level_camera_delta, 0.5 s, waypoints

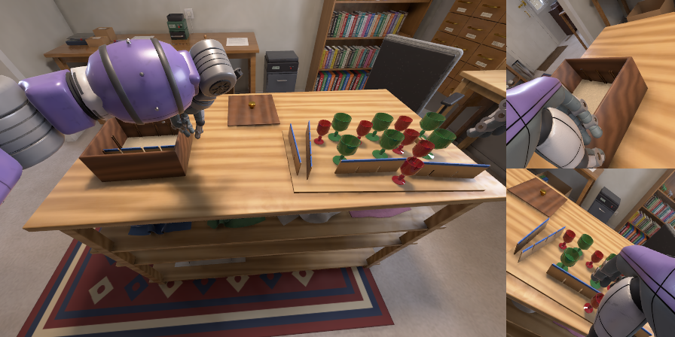R 340 166 169, 0 100 0, 0 0 100, 96, tips 15 -12 123, 21 106 124, 4 106 125, -13 107 122. L -167 314 418, -5 100 3, 88 6 -48, 12, tips 15 -33 124, 24 -60 126, 6 -60 125, -10 -40 66. Base. Head 0 48. Camera 456, 0 74 67, 100 0 0

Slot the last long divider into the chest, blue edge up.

R501500500500500500500 L501500500500500500501t500501500m500500500r500500500 B506452516
